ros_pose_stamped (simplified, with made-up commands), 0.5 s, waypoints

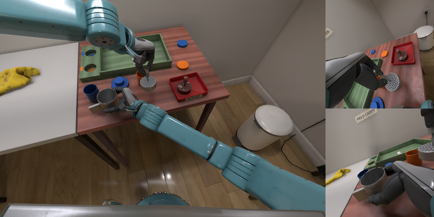R 495 212 43, 2 90 -44, 100 -2 0, 62, tips 16 8 124, 21 85 125, 4 86 125. L 552 65 155, 0 0 -100, -87 49 0, 4, tips 15 -32 124, 16 -59 125, 7 -44 66. Camera 161 1 512, 55 1 -84, 2 -100 0
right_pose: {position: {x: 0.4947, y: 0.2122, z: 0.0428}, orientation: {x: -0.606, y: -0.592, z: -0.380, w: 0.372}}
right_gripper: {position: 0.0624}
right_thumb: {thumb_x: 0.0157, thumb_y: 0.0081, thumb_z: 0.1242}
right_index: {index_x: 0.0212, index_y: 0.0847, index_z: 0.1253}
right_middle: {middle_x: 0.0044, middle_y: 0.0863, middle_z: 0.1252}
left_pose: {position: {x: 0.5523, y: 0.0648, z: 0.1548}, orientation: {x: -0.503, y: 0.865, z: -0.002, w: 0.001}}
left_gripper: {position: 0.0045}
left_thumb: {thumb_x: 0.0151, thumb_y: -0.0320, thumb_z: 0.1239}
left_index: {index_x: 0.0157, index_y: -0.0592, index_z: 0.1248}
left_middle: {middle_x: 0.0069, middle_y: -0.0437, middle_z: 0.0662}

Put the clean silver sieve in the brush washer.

right_pose: {position: {x: 0.4947, y: 0.2123, z: 0.0431}, orientation: {x: -0.606, y: -0.592, z: -0.380, w: 0.372}}
right_gripper: {position: 0.0474}
right_thumb: {thumb_x: 0.0182, thumb_y: 0.0431, thumb_z: 0.1172}
right_index: {index_x: 0.0201, index_y: 0.0628, index_z: 0.1223}
right_middle: {middle_x: 0.0042, middle_y: 0.0733, middle_z: 0.1241}
left_pose: {position: {x: 0.5142, y: 0.1623, z: 0.1886}, orientation: {x: -0.502, y: 0.865, z: -0.001, w: 0.000}}
left_gripper: {position: 0.0000}
left_thumb: {thumb_x: 0.0170, thumb_y: -0.0439, thumb_z: 0.1204}
left_index: {index_x: 0.0177, index_y: -0.0478, index_z: 0.1207}
left_middle: {middle_x: 0.0069, middle_y: -0.0447, middle_z: 0.0636}
